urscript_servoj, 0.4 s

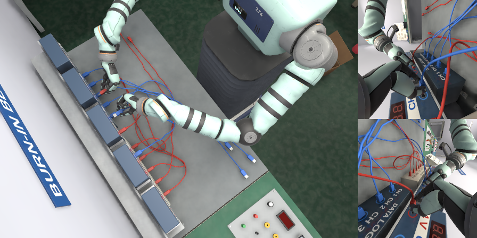R joints 48 42 -35 89 85 -53 -62, 615 -133 162, 73 5 -68, -7 100 -1, 2, tips 13 28 104, 14 48 105, 5 37 53. L joints 58 25 -46 83 63 -46 -41, 612 -32 164, 74 -10 -67, 7 99 -7, 5, tips 13 -26 104, 13 -49 105, 6 -38 53. Torso joints 278. Base. Camera 607 311 1094, -16 -20 -97, -81 58 1
servoj([0.8322, 0.7386, -0.6057, 1.5595, 1.4786, -0.9271, -1.0843]) # right
rq_move(249) # right
set_thumb([0.013, 0.028, 0.104]) # right
set_index([0.014, 0.048, 0.105]) # right
set_middle([0.005, 0.037, 0.053]) # right
servoj([1.0114, 0.4376, -0.8056, 1.4407, 1.0950, -0.8096, -0.7211]) # left
rq_move(240) # left
set_thumb([0.013, -0.026, 0.104]) # left
set_index([0.013, -0.049, 0.105]) # left
set_middle([0.006, -0.038, 0.053]) # left
set_torso([0.278])
set_base([0.000, 0.000, 0.0000])

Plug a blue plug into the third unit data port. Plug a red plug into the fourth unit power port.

servoj([0.8381, 0.7287, -0.6042, 1.5371, 1.4874, -0.9196, -1.1049]) # right
rq_move(255) # right
set_thumb([0.014, 0.038, 0.102]) # right
set_index([0.015, 0.039, 0.102]) # right
set_middle([0.005, 0.037, 0.054]) # right
servoj([1.0211, 0.4314, -0.8088, 1.4140, 1.1063, -0.7954, -0.7432]) # left
rq_move(255) # left
set_thumb([0.014, -0.036, 0.102]) # left
set_index([0.014, -0.040, 0.102]) # left
set_middle([0.005, -0.037, 0.054]) # left
